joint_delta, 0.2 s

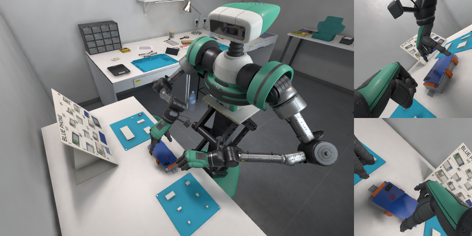R joints 50 24 -63 116 17 -97 65, 456 -9 876, -1 -2 -100, 100 1 -1, 71, tips 15 -11 123, 15 104 124, 6 45 78, -10 40 66, -21 39 60. L joints -7 57 -15 128 49 -17 -3, 445 136 877, 45 -36 -82, -63 52 -58, 0, tips 21 -44 80, 18 -47 124, 6 -44 74, -10 -40 66, -23 -39 60. Torso joints 252. Base. Camera 719 471 1527, -45 -60 -66, -81 59 2

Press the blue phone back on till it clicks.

R500500500500500500500501t500500500i499501500m500499497r500500500l500500499 Lt500500500i499499500m500500500r500500500 B500500500
